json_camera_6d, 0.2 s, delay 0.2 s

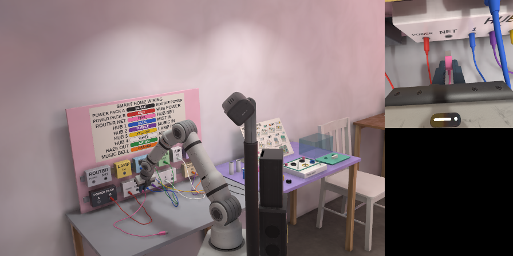R -290 356 2101, -25 73 63, 81 -20 55, 14. Base. Camera 1691, -6 -97 -25
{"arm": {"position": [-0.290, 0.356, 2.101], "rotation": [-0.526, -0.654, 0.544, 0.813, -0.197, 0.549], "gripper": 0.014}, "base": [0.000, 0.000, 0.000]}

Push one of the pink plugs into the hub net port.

{"arm": {"position": [-0.298, 0.370, 2.117], "rotation": [-0.524, -0.655, 0.545, 0.812, -0.190, 0.552], "gripper": 0.000}, "base": [0.000, 0.000, 0.000]}
